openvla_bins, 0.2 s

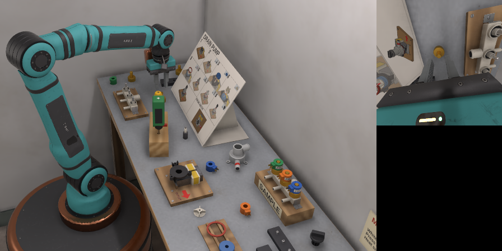R -113 -169 1933, -3 80 60, -91 23 -35, 29. Camera 1112, 2 -80 -60

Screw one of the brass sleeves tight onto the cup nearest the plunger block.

128 128 128 128 128 128 68
